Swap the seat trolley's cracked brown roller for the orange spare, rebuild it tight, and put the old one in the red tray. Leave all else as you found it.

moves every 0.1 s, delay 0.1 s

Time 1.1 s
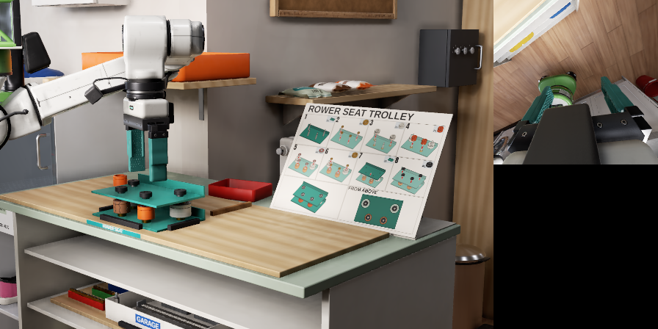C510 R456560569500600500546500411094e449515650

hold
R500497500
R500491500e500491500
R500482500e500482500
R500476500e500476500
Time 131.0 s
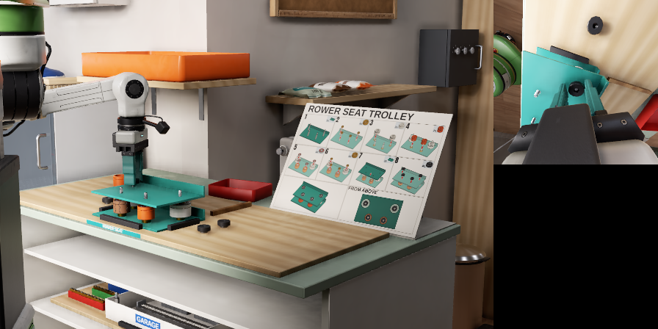C510 R429591707500600500533500594035e352544681

R500500500500559500500
R500499500500559500500e498491501
R500500500500559500500
R500499500500559500500e499492501
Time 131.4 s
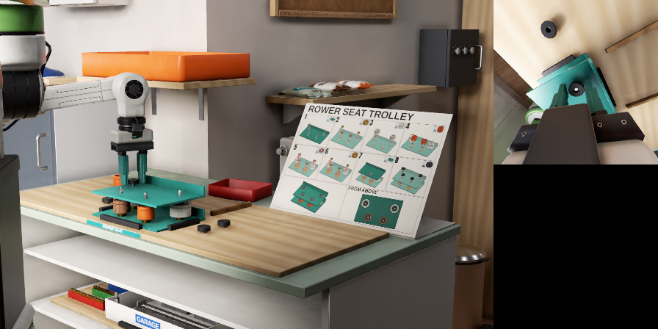C510 R429591707500600500593500538035e351541681

R500500499500559500500
R500499500500558500500e499491501
R500500500500558500500
R500499500500559500500e500493501
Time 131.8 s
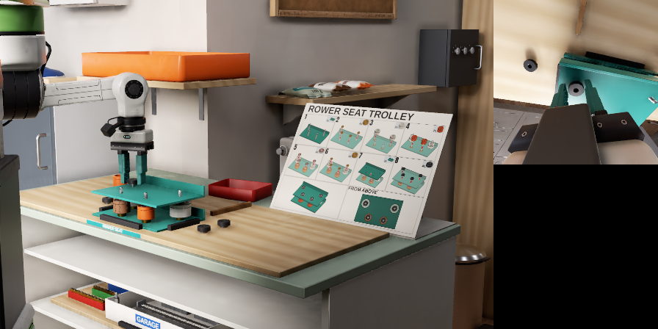C510 R429591707500600500590500456035e351538682

R500500500500559500500
R500499500500559500500e500493501
R500500499500558500500
R500500499500558500500e501494501
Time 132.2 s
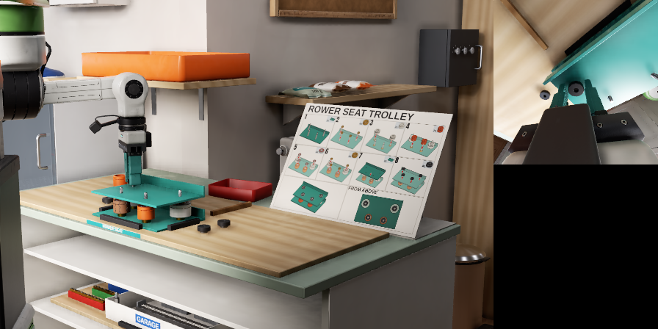C510 R429591707500600500536500407035e351535682

R500500500500559500500
R500499500501559500500e501493501
R500499500500559500500
R500499500500559500500
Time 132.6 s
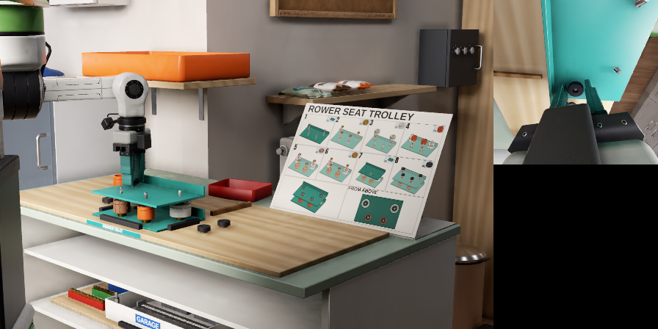C510 R429591707500600500454500411035e351533682

R500500500500558500500e499495500
R500500500500558500500
R500499500500559500500
R500500500500559500500e499496500
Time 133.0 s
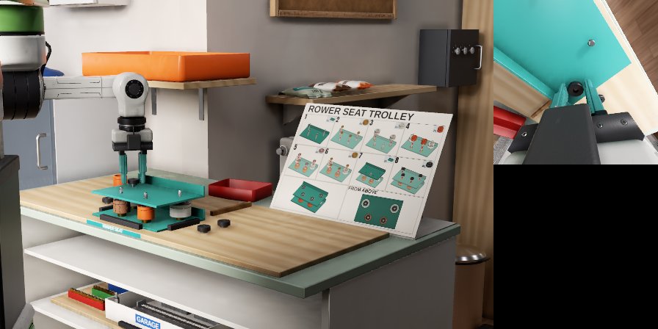C510 R429591707500600500403500475035e351531682

R500500499500559500500
R500500500500555500480
R500499500500535500500
R500499500500513500500
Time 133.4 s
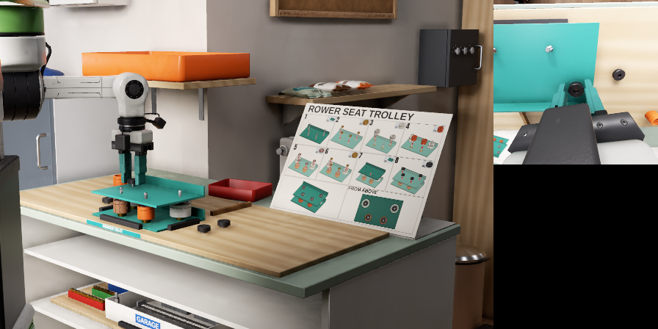C510 R429591707500600500416500555035e351531682

hold
hold
R500500500500500500500
hold
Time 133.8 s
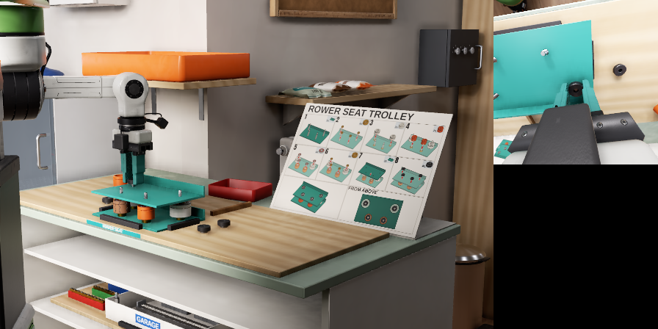C510 R429591707500600500423500564027e351531682

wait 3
R500501500
hold
hold
R500501500500477500500e500499500
R500501500500453500500
R500501500500442500500e500502500
R500501500500441500500
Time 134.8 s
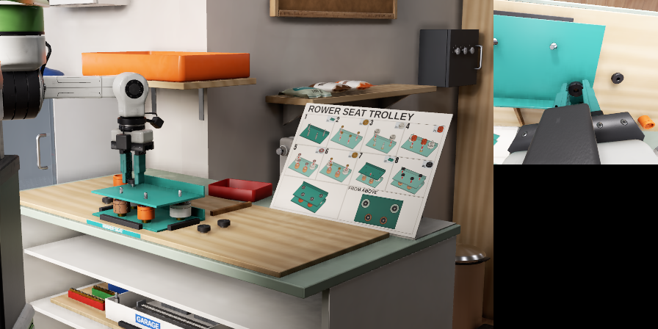C510 R429591707500600500407500537027e351531682

R500501500500441500500e498504499
R500501500500441500500
R499501500500441500500e498502499
R499501500500440500500
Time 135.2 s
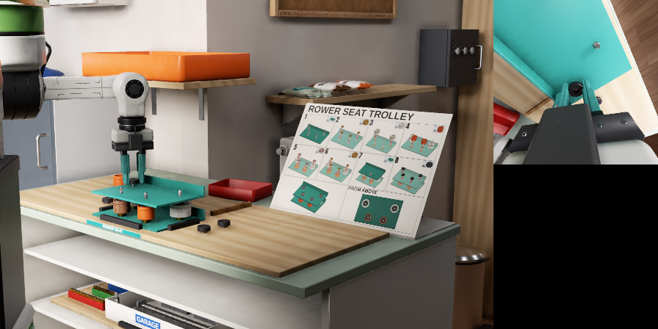C510 R430591707500600500406500465027e351532682

R499501500500440500500
R499501500500441500500e499505499
R499501500500441500500
R499501500500441500500e499504499
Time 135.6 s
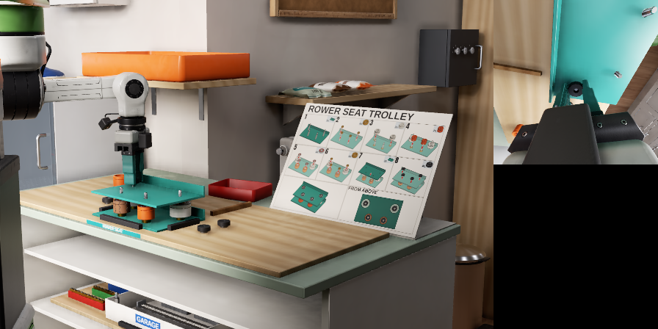C510 R430591707500600500464500407027e351534682

R499501500500441500500
R499501499500441500500e499505499
R499501499500440500500
R499501499500440500500e499505499
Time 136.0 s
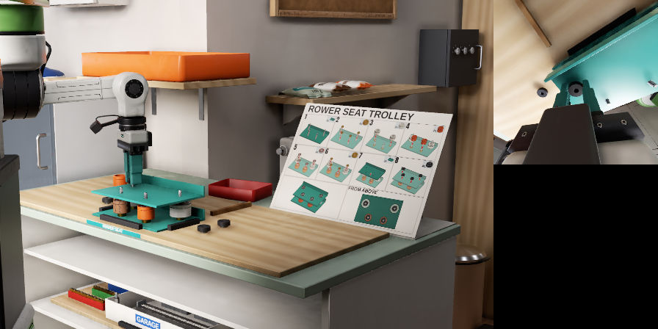C510 R430591707500600500555500416027e351536682

R499501499499441500500
R499501499499441500500
R499501499500441500500e500506499
R499501499500441500500
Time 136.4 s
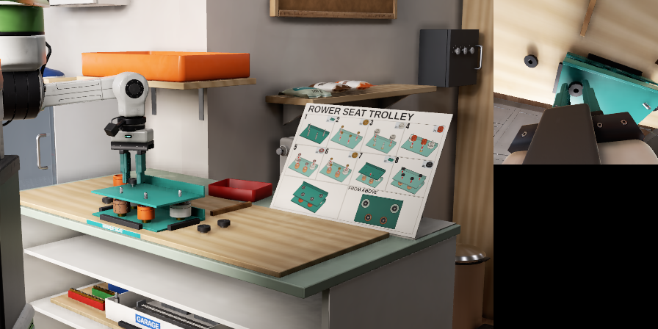C510 R429591707500600500599500486027e351538682

R499501499499441500500
R500501499500441500500e501508499
R500501499500441500500
R500501499500440500500
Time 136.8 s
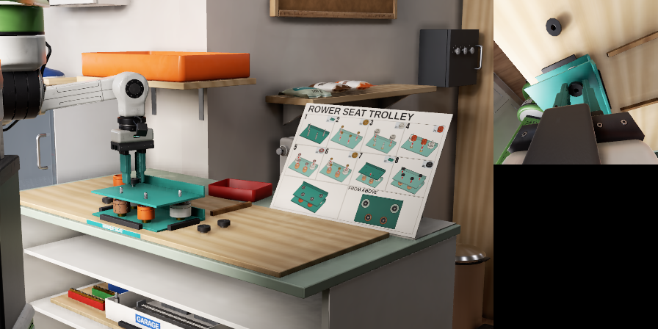C510 R429591707500600500576500564027e351541681

R500501499500440500500e500510498
R500501499500445499510
R500501499500465500508
R500501499500486500500
